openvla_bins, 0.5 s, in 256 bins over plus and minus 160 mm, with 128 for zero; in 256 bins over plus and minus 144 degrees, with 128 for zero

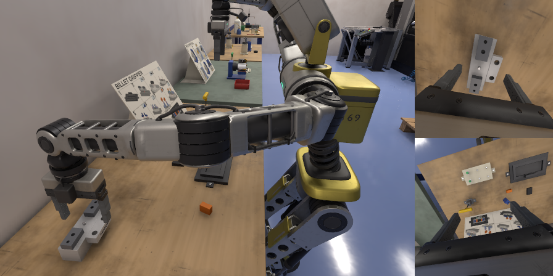R 47 -323 944, 0 88 48, -20 47 -86, 110. L -286 181 574, -1 88 48, 100 5 -8, 92. Base. Camera 507, 0 -88 -48

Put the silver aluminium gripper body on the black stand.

128 128 128 128 128 128 255 129 144 137 128 128 128 213 128 128 128
